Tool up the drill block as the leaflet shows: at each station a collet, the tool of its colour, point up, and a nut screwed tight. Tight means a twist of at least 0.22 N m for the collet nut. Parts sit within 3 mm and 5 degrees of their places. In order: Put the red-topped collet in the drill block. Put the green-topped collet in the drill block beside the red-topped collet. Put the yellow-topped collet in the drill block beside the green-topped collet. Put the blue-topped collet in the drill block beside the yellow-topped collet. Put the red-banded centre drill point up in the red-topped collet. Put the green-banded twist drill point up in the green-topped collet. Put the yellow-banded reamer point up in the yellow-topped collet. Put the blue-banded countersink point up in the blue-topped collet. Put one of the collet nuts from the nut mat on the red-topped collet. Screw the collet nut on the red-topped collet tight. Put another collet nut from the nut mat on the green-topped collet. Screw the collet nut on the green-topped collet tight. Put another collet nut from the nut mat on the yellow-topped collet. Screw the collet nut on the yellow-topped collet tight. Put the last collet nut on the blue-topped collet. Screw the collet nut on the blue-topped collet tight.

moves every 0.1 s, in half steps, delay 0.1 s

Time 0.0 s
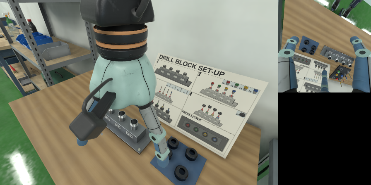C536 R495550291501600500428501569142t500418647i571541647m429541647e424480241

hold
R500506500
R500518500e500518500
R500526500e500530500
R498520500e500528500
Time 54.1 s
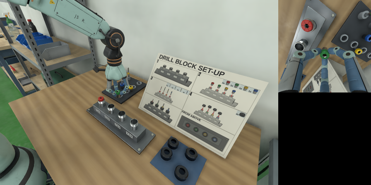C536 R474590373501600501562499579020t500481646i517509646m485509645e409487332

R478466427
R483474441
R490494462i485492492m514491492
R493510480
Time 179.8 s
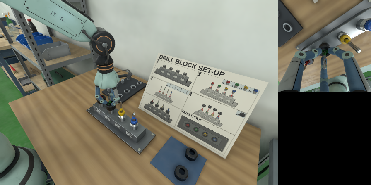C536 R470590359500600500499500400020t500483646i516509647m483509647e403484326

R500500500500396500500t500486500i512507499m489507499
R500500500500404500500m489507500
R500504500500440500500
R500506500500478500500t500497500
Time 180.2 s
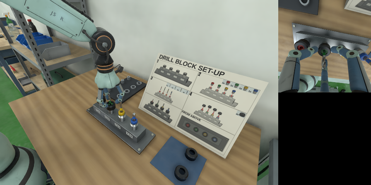C536 R470591359500600500559500419045t500469646i526515646m474515647e403484326

R500512500
R500518500
R500518500
R500514500t500505500i496498500m505497500
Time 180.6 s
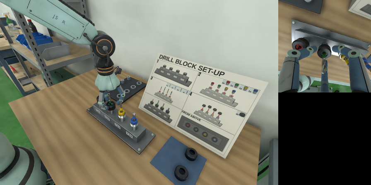C536 R470594359500600500560500420047t500468647i528516646m473516647e404484327

R500510500
R500506500t500505500i496498500
Rt500501500i496498500m501500500
R500502500t500503499i497498499m505497498
Rt500511496i488493495m514492494
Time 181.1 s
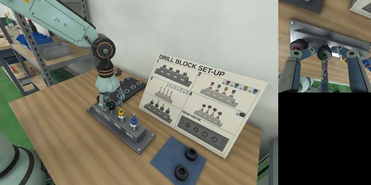C536 R469595359500600500560500420037t500473646i523513646m477514646e405485327

Rt500515494i484491492m519489491
R500500500500502500500i485491493
R502500500500514500500t500513495m517490492
R502500500500526500500
R502500500500532500500m516489492
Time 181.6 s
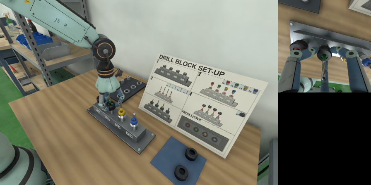C536 R469595359500600500552500415036t500474646i523512646m478514646e405485327

R500500500500532500500t500515494i482492492m518486491
R500500500500534500500t500517493i479492490m520484489
R500500500500534500500t500519492i477491489m521483488
R500500500500532500500
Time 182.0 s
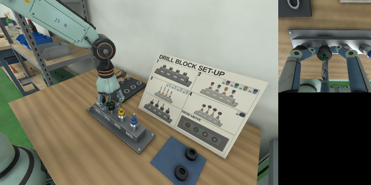C536 R469595359500600500530500405035t500474646i523511645m479515646e405485327

R502500500500532500500i477492489m520482488
R502500500500534500500t500518492
R500500500500532500500i477494489m519481488
R500500500500520500500
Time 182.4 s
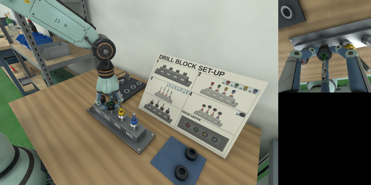C536 R470595359500600500507500400035t500474646i523509645m480516646e405485327

Rt500517493i477496490m517479489
hold
Ri477497490m516478488
Rt500513495i484495493m515486492
R500498500500494500500t500504498i494499498m505494498
R500496500500486500500t500499500i501500500m499501500
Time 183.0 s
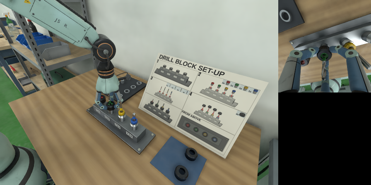C536 R470595359500600500505500400035t500474646i523509645m480516646e405485327

R500496500500488498500t500497500i502502500m497501500
Rt500497500i503502500m497502500
hold
Rm498501500
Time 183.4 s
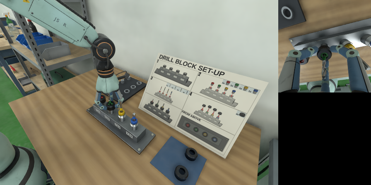C536 R469595359500600500512500401042t500470646i526511646m476518646e404484327

R500498500t500499500i501502500m497499500
R500484500t500499500i501503501
R500466500t500499500i501503501m498498500
R500444500t500499500i501503501
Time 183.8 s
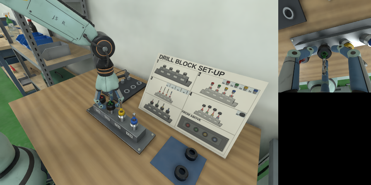C536 R470591359501600500512500401046t500469646i527514646m473517647e403484326

R502426500m499499500
R504418500500496502500i500501500
R508424496500492502500t500499500m499500500
R523446479500476500500
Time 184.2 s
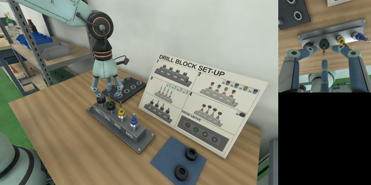C536 R470575359500600500515500401047t500468646i528516647m473516647e397482323

R542472462500460500500i501501500
R561496445500444500500
R573514436500436500500t500499500m499500500
R578524430500430500500
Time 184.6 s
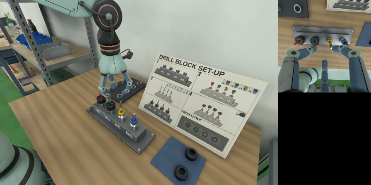C536 R482572348500600501551501414049t500468646i528516647m472516647e403483323

R578526428500430500500i501500500m499501500
R576526428500430498500
R576526428500428498500t500499500i501501500m499501500
R578526428500428498500
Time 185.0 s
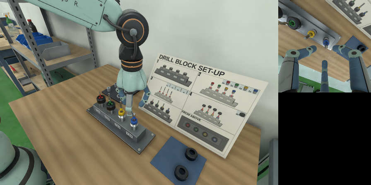C536 R499578332499600501588501452051t500467646i529517647m471517647e417488322

R578528430500428498500
R578526430500428498500
R578528428500428498500
R578530430500428496500
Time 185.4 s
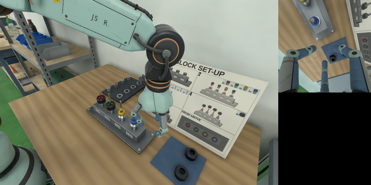C536 R516583316499600501600501503052t500466646i530517647m471517647e433497318

R576534432500430496500
R573542434500430498500
R565552440500432498500
R550560455500438498500
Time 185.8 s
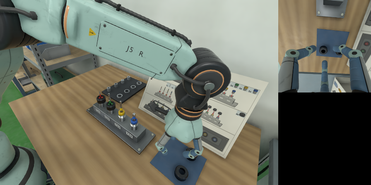C536 R531592302499600501585500552052t500466646i530517647m470517647e448509311

R536564468500446498500
R519554483498464498500
R508542494498480498500
R502526500500492498500
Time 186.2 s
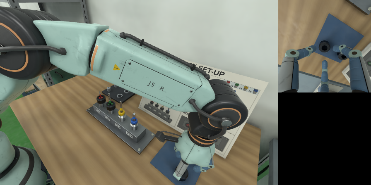C536 R536604297499600500566501575052t500466646i530517647m470517647e454517308

R500512502
R500506500
hold
hold
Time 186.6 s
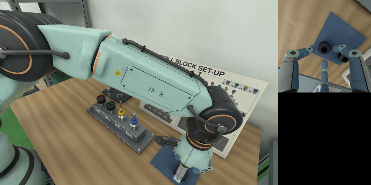C536 R536606297500600500566500575052t500466646i530517647m470517647e455517308

hold
R498506500
R498514500
R498522500
R500526500
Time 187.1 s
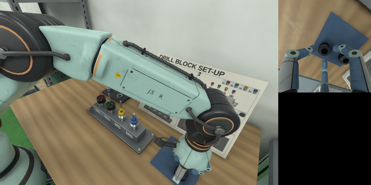C536 R536608297500600500566500575052t500466646i530517647m470517647e455518308

R500524500
R500518500t500505500i496497500m504497500
R500512500t500510500
R500508500t500504500i496497500m504497500
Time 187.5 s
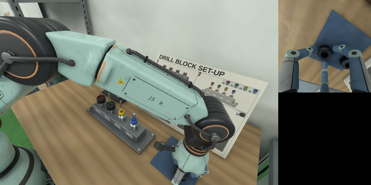C536 R536613297500600500566500575045t500471646i527516647m473516647e456519308

Rt500504500i495497500m504497500
Rt500499500i495498500m505498500
Rt500503499i496498498m504498498
Rt500509497i490494496m510495496
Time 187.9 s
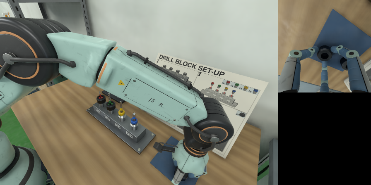C536 R536613297500600500566500575039t500472646i524514647m476513647e456519308

R500498500t500513495i485491493m514492493
R498484500500496500500t500510496i489493495m511494495
R496468502500490500500t500509497i489493495m510494496
R489450513500472500500
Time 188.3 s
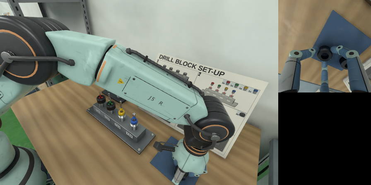C536 R536610298500600500563500577036t500474646i523513646m477513646e455518308

R477436523500450500500i488492495m511493496
R460430538500434500500t500511496i486492494m513492495
R445434551500424500500t500513495i485491493m515491493
R437442559500420500500i484490492
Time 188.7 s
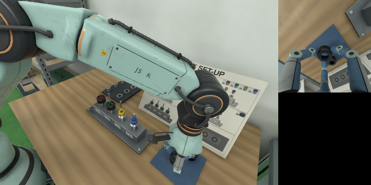C536 R528596305500600500522500598036t500474646i523513646m477513646e445507313

R433448564500420500500
R431454566502420502500t500513495
R429456566502420502500
R431456566500420502500
